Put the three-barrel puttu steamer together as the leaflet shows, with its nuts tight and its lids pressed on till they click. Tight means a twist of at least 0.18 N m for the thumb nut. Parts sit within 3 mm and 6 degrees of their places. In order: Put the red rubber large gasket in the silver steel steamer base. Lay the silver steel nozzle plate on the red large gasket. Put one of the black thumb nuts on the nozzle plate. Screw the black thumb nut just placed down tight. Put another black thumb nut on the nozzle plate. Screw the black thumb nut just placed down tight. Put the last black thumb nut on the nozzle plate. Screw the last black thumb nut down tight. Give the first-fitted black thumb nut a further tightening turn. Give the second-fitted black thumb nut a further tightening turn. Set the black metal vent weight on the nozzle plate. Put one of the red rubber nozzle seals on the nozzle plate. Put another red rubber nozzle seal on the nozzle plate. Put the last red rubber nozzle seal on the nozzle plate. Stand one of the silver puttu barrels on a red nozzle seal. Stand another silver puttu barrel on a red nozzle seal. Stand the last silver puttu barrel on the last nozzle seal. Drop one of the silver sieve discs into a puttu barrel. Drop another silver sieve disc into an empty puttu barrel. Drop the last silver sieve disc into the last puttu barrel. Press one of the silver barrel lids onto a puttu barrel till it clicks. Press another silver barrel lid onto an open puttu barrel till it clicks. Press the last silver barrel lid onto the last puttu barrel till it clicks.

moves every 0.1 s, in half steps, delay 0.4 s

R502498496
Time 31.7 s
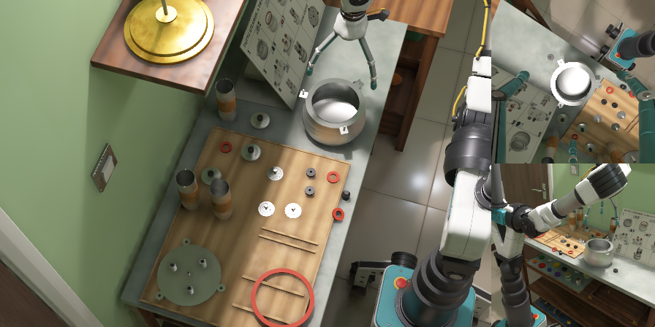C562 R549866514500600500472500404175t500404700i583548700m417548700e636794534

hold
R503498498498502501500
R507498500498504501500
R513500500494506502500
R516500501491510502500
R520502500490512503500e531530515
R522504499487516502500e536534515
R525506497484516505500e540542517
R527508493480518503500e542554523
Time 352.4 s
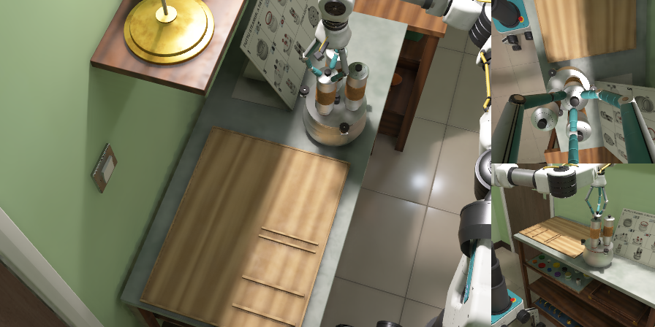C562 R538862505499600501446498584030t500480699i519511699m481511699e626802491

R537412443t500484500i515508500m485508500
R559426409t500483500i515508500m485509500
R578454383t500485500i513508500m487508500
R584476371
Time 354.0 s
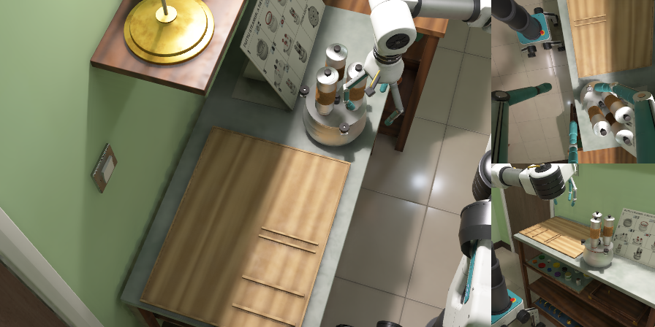C562 R562844468499600502446498584089t500448700i544526699m456526700e644798486

hold
hold
hold
hold
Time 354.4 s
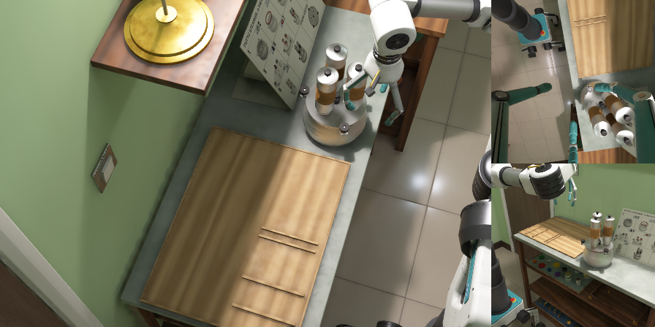C562 R562844468499600501446499584089t500448700i544526699m456526700e644798486

hold
hold
hold
hold
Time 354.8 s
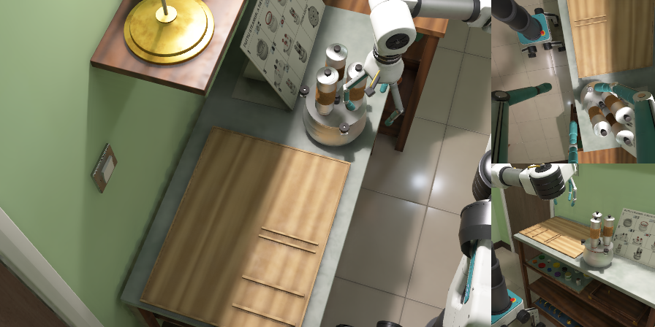C562 R562844468499600501446499584089t500448700i544526699m456526700e644798486

done
